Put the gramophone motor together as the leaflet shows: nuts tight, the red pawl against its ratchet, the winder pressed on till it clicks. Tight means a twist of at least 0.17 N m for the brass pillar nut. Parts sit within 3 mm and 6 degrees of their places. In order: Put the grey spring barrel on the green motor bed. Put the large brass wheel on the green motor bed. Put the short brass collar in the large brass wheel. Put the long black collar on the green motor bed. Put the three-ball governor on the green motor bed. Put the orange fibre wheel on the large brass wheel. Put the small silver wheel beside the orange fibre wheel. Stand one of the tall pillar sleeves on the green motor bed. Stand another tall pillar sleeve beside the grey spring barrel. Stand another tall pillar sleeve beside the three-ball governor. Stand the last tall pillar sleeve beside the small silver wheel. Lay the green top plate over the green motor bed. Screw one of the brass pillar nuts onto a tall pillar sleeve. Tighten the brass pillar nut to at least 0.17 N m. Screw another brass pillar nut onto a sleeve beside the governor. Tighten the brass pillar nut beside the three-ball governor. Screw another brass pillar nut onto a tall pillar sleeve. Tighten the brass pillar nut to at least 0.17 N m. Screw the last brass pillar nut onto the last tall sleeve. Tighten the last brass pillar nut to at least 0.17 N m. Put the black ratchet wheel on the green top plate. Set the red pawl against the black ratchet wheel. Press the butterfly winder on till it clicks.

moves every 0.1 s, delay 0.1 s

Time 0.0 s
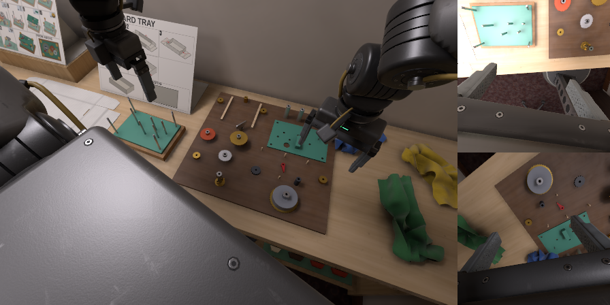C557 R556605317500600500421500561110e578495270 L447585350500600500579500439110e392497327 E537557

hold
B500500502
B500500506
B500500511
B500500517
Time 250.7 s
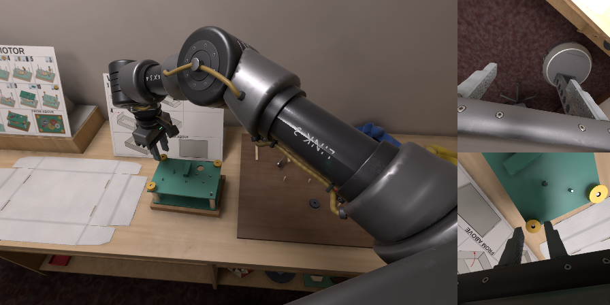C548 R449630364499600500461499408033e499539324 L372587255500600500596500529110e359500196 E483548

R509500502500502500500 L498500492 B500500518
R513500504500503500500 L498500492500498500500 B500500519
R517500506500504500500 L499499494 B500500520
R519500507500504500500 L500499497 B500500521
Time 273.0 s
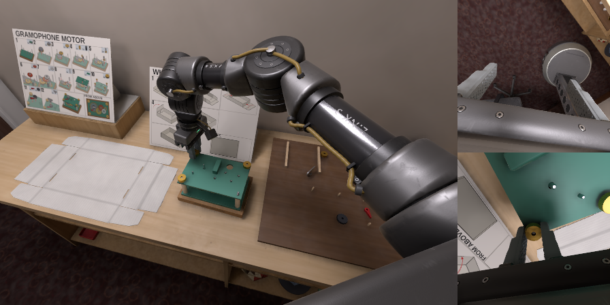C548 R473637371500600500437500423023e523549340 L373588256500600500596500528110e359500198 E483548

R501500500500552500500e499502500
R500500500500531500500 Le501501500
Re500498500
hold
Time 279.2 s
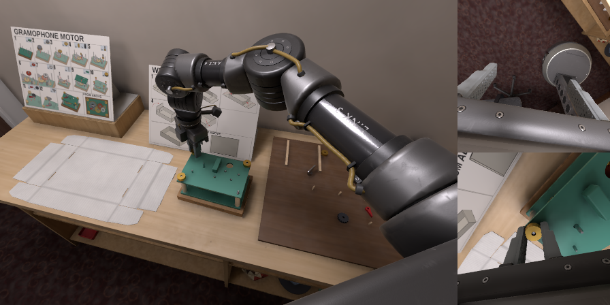C548 R473637371500600499553499415023e522549339 L373587256500600500596500528110e359499198 E483548

R500499501500519500500e500497501
R500499501500519500500
R500499501500518500500e500497501
R501499501500518500500
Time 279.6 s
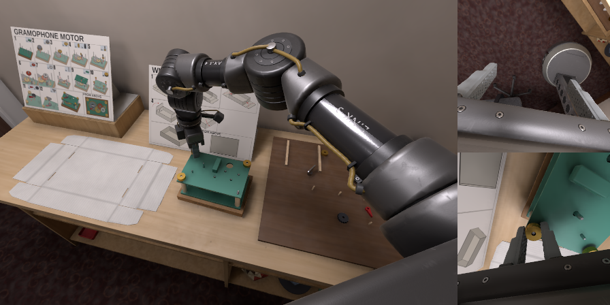C548 R473637371500600499529499404023e522549339 L373587256500600500596500528110e359499198 E483548

R501499501500518499500
R500499501500518499500
R500499501500519500500e499496499
R500499501500519500500
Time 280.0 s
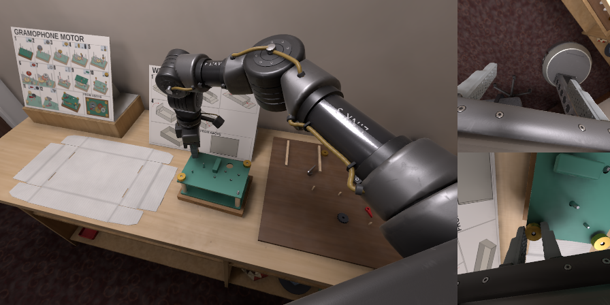C548 R473637371500600499503499400023e522549339 L373587256500600500596500528110e359499198 E483548

R501499501500518500500
R500499500500518500500
R500499500500519500500e500498499
R500499500500518500500
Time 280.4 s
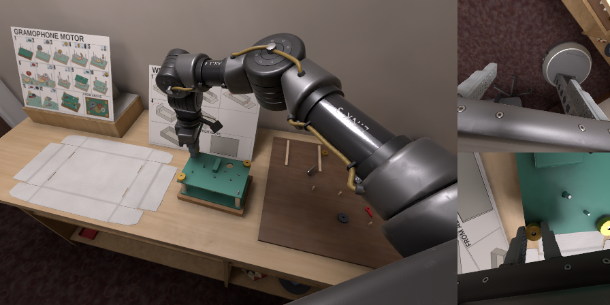C548 R473637371500600499478499403022e522549339 L373587256500600500596500528110e359499198 E483548

R501499500500513500500
R500499500500509500500
R501499500500507500500
R501499500500507500500
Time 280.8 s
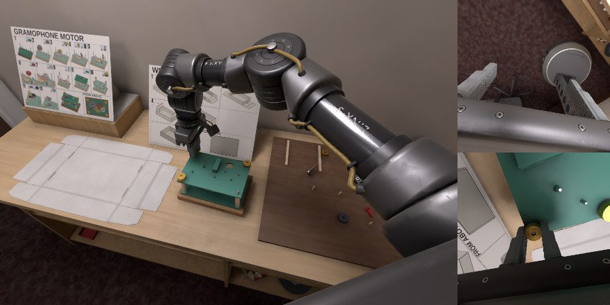C548 R473637371500600499462499408022e523549339 L373587256500600500596500528110e359499198 E483548

R500500500500500500500
hold
hold
hold
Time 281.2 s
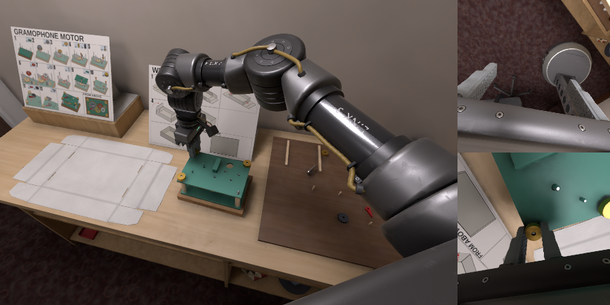C548 R473637371500600499460499408022e522549339 L373587256500600500596500528110e359499198 E483548

hold
R500500500500499500515
hold
hold
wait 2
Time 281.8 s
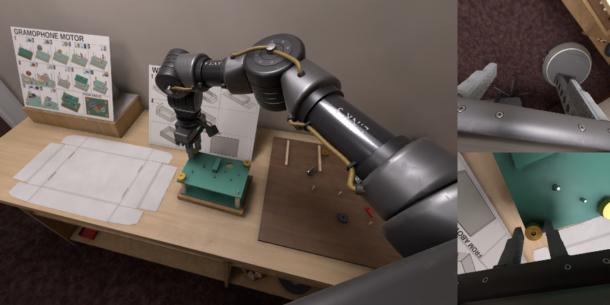C548 R473637371500600499461499408037e522549339 L373587256500600500596500528110e359499198 E483548

R501493499
R501484499500499500500e504482501
R510479500500492500500
R523478500500483500500
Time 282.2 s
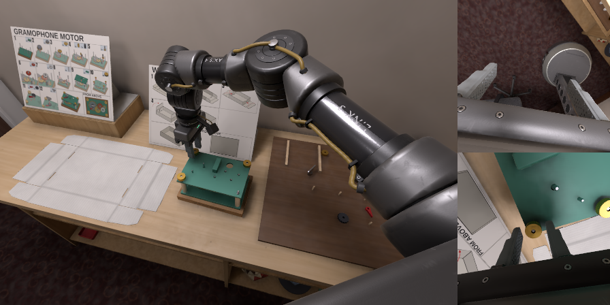C548 R474632371500600500463500407037e524543340 L373587256500600500596500528110e360499198 E483548

R535483501500473500500
R544490502500466500500
R549496502499462500500
R549499502499461500500
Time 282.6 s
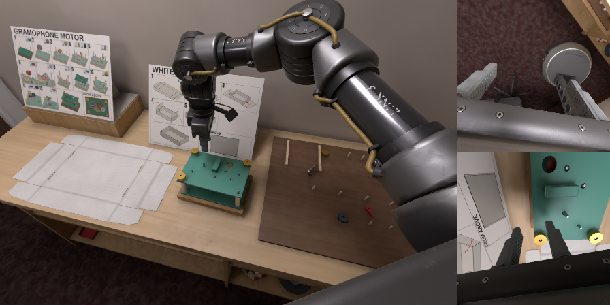C548 R488626371500600500502500400037e542535344 L373587256500600500596500528110e359499198 E483548

R548501503500461500500
R548503503500461500500
R548504504500461500500
R549505505500462500500
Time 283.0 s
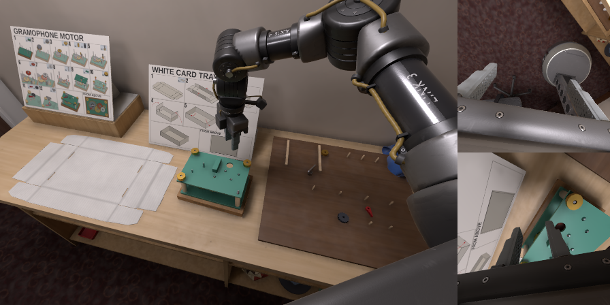C548 R508627372500600500555500416037e560531345 L373587256500600500596500528110e360499198 E483548

R549506506500462500500e539499499
R549507506500462500500e541504498
R548508506500462500500e540508497
R548508507500462500500e538511496
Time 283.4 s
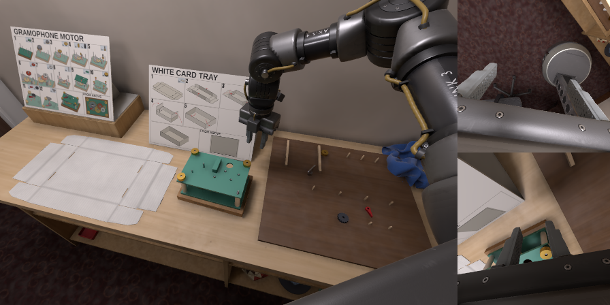C548 R528630374500600500590500457037e576532344 L373587256500600500596500528110e359499198 E483548

R549509508500462499500e539512494
R549509509500462500500e536511493
R548510509500462500500e533511492
R548510510500462500500e531510491
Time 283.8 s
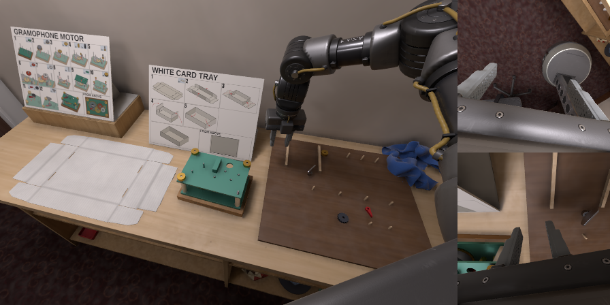C548 R548634377500600500600500509037e591537341 L373587256500600500596500528110e359499198 E483548

R548511510500462500500e529513491
R548512511500462500500e526512491
R548513511501463500500e523512491
R548514512501463500500e522513491
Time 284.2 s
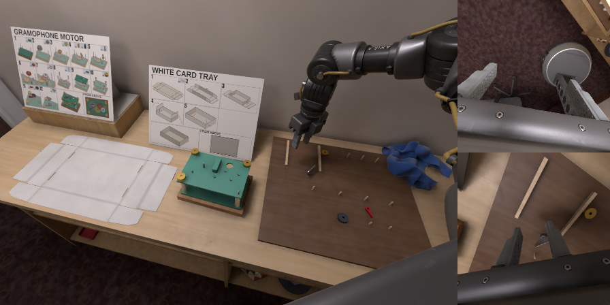C548 R568639381500600499581500559037e602542338 L373587256500600500596500528110e359499198 E483548

R546515512500464500500e518516493
R545517512500465499500e514519495
R539518510500471499500
R530517508500477500500
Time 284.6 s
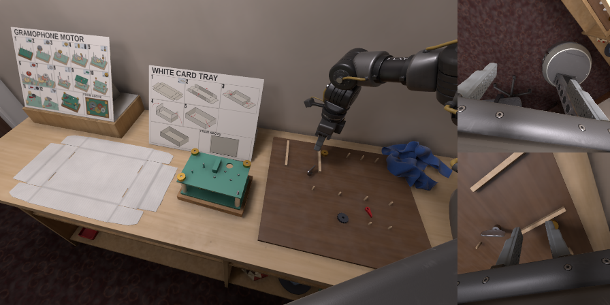C548 R587645386500600500544500590037e607549335 L373587256500600500596500528110e359499198 E483548

R517515505501486500500
R507513502501494500500
R502508501
R500503500
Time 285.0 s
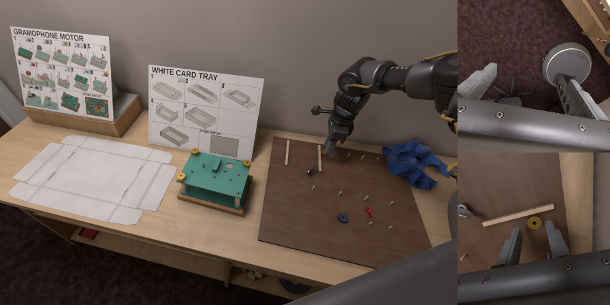C548 R593651388500600500528500596037e607552336 L373587256500600500596500528110e359499198 E483548

hold
hold
R500508500
R500516500
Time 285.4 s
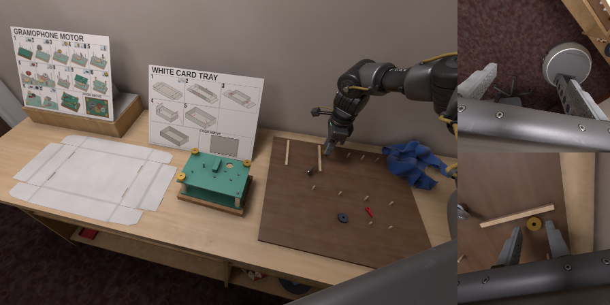C548 R593652388500600500528500596037e607552336 L373587256500600500596500528110e359499198 E483548

R500519500
R500515501500499500500
R499509500
R499502500500500500500
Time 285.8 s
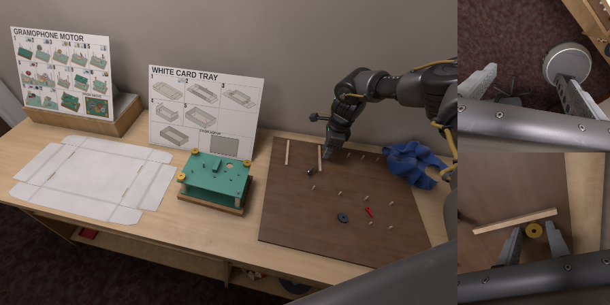C548 R593658388500600500527500596037e605556336 L373587256500600500596500528110e359499198 E483548

hold
hold
hold
R501500500500500500463
hold
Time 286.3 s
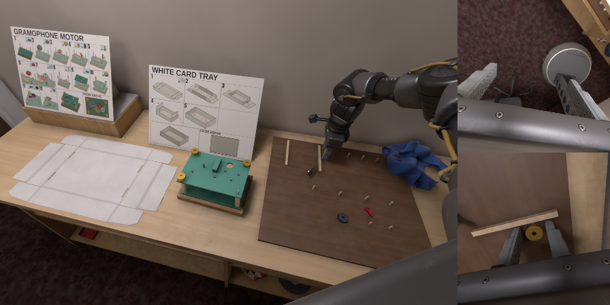C548 R593659388500600500527500596037e605556336 L373587256500600500596500528110e359499198 E483548

R500500500
hold
hold
hold
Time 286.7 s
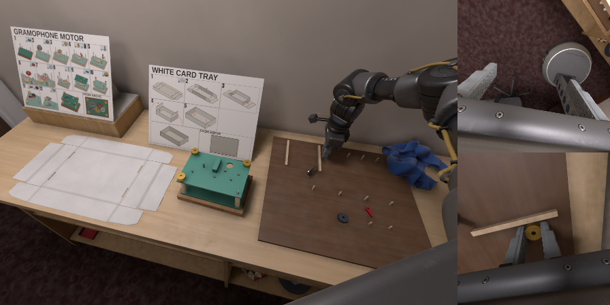C548 R593659388500600500527500596023e605556337 L373587256500600500596500528110e359499198 E483548

R500496500
R500487500
R493477495500496500500
R481470488500490500500
R470468480500483500500
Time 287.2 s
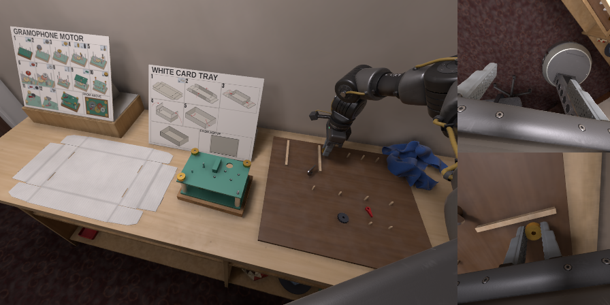C548 R591652387500600500524500597023e608551335 L373587256500600500596500528110e359499198 E483548

R463471474500479500500
R458476472499476500500
R456480471499475500500
R455483471499475500500
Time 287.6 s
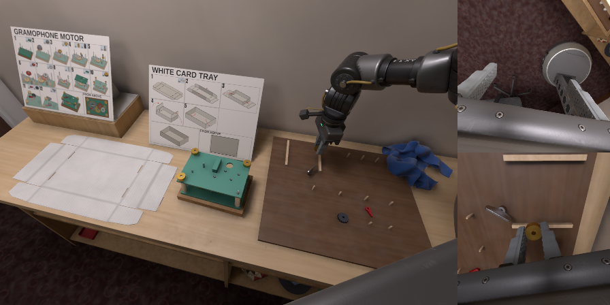C548 R576641377500600501493499600023e609543334 L373587256500600500596500528110e359499198 E483548

R454485470499474500500
R454486470499474500500
R455487469499475501500e480486508
R454487470499475501500
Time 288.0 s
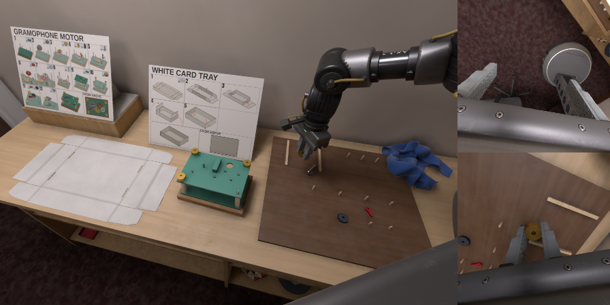C548 R557635365500600500458500591023e602538337 L373587256500600500596500528110e359499198 E483548

R454489470499474500500
R453490470500474500500
R454490470500475500500
R454491469499474500500
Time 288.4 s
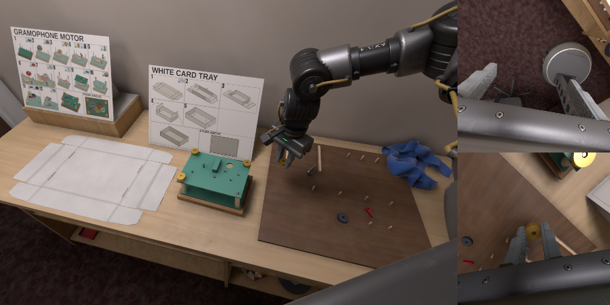C548 R538631353500600500429500570023e589534341 L373587256500600500596500528110e359499198 E483548

R454492469499474500500e457491509
R455494469499474501500e454491506
R455495470500475501500
R460498473500477500500
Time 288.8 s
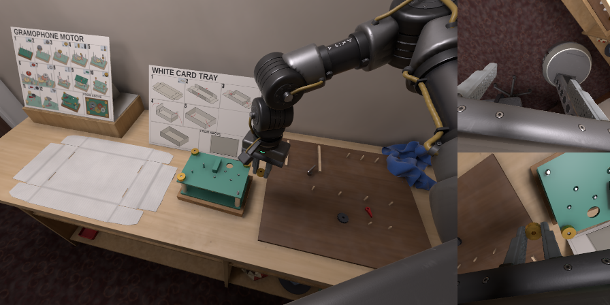C548 R519628340500600500408500539023e571530344 L373587256500600500596500528110e359499198 E483548

R468501478500482500500
R478504485499488500500
R490507493
R498507499500498501500
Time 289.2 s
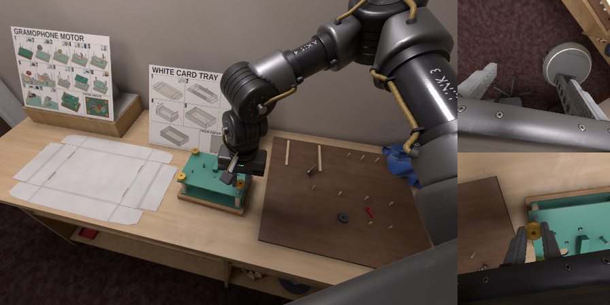C548 R508628332501600500402501518023e559531345 L373587256500600500596500528110e360499198 E483548

hold
hold
hold
hold
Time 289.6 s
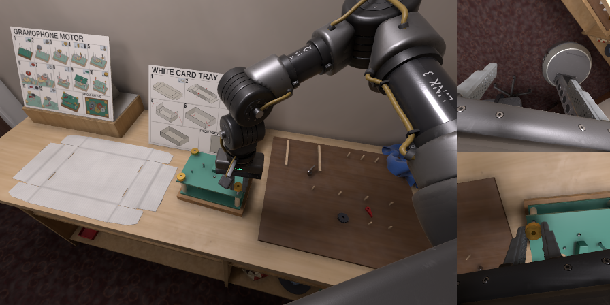C548 R507630332500600500401500517023e560532345 L373587256500600500596500528110e359499198 E483548

hold
R501501500
R501502500
R501504500
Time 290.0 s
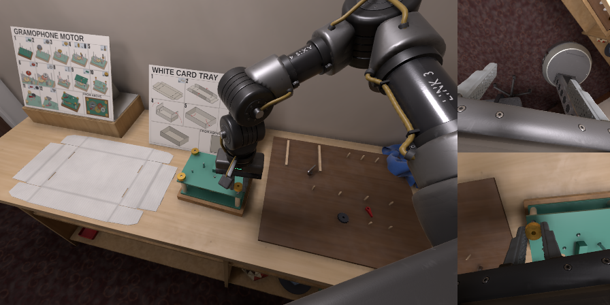C548 R507630332500600500401500517023e560532346 L373587256500600500596500528110e359499198 E483548

R500505500
R500506500
R500505500
R500503500
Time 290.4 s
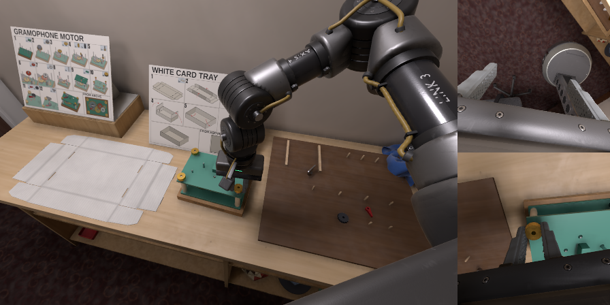C548 R508632333500600500401500517023e560534346 L373587256500600500596500528110e359499198 E483548

R500502499
R500503499
R500504500
R500504500
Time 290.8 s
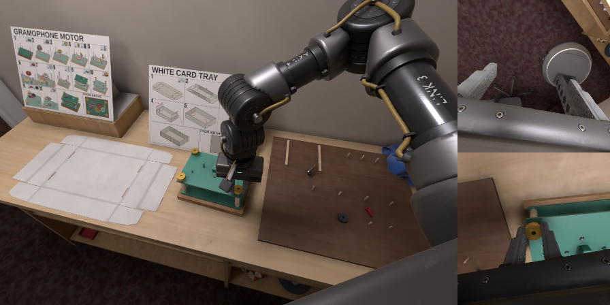C548 R508634332500600500401500517023e559535346 L373587256500600500596500528110e359499198 E483548

R500503500
R500502500
R500502500
hold
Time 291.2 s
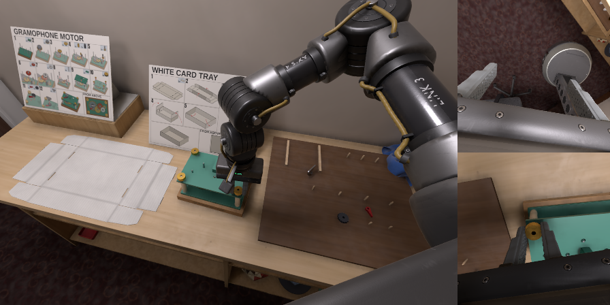C548 R508635332500600500401500517023e559536346 L373587256500600500596500528110e359499198 E483548

R500500500
hold
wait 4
R500500499500523500500
R500500499500546500500
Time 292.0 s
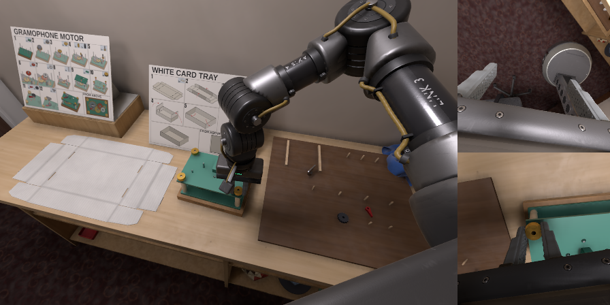C548 R508635333500600500402500520023e559536346 L373587256500600500596500528110e359499198 E483548

R500500499499557500500
R500500499499558500500
R500500499500558499500e501503501
R500500499500559499500
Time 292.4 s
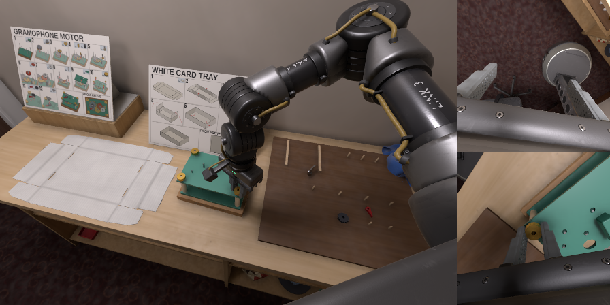C548 R508635332500600500445500583023e560539347 L373587256500600500596500528110e359499198 E483548

R500500499500559500500
R500500499499559500500
R500500500499558500500e503504501
R500500500500558500500
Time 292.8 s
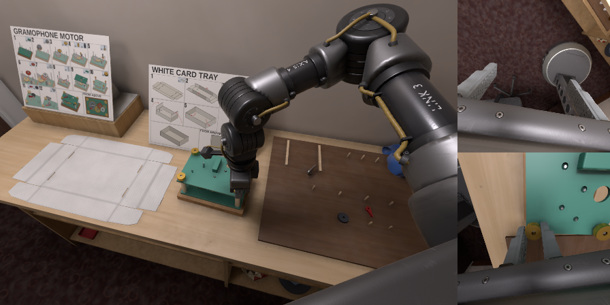C548 R508635332500600500524500597023e561541347 L373587256500600500596500528110e359499198 E483548

R500500500500558500500e498497499
R500500500500559500500e498493499
R500500500500558500500
R500500500499558500500
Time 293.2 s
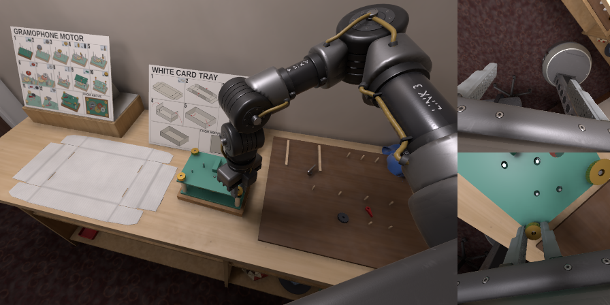C548 R508635332500600500588500548023e561540347 L373587256500600500596500528110e359499198 E483548

R500500500499558500500e501504500
R500500500500558500500
R500500500500558499500e498499500
R500500500500558499500e495493499
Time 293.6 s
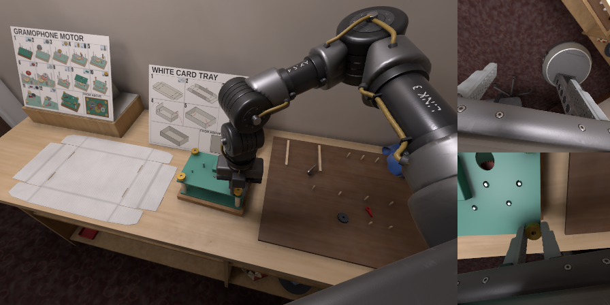C548 R508635332499600500595501468023e561541347 L373587256500600500596500528110e359499198 E483548

R500500500500558499500
R500500500500558500500e500500500
R500500500500558500500
R500500500499559500500
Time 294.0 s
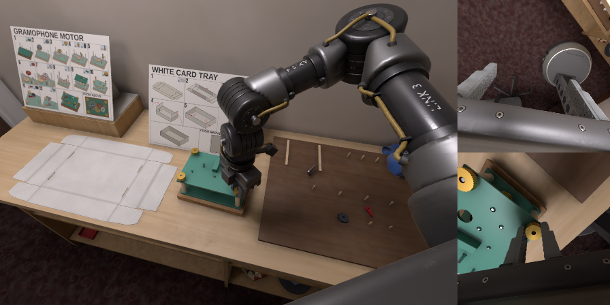C548 R507635332500600500541500409023e561541347 L373587256500600500596500528110e359499198 E483548

R500500500499559500500e501502500
R500500500500558500500e497492499
R500500500500558499500
R500500500499555499500e499499500
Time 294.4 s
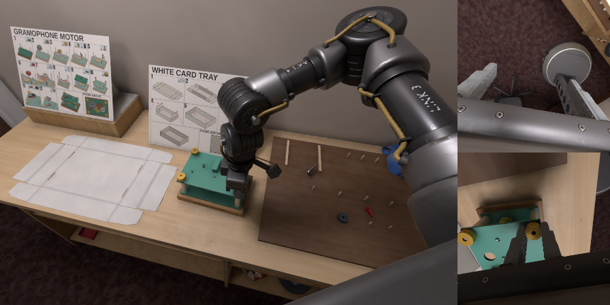C548 R507635332500600500460500408022e560540347 L373587256500600500596500528110e359499198 E483548

R500500500500535500500
hold
R500500499500502500500
hold
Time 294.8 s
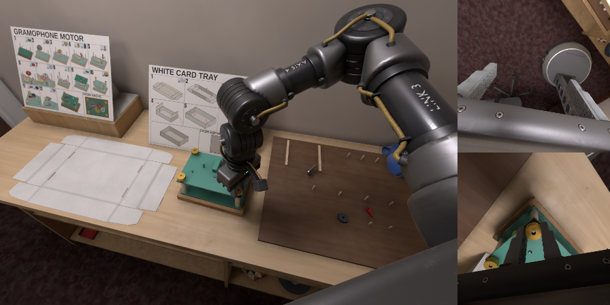C548 R507635332500600500427500432022e560540347 L373587256500600500596500528110e359499198 E483548

hold
R500500499500501500510
hold
hold
hold
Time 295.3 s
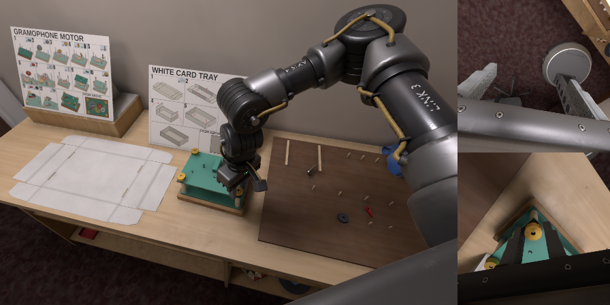C548 R507635332500600500426500433032e560540347 L373587256500600500596500528110e359499198 E483548

R500500501500487500500
R500500501500464500500
R501500500500447500500
R501500499500440500500e498493499
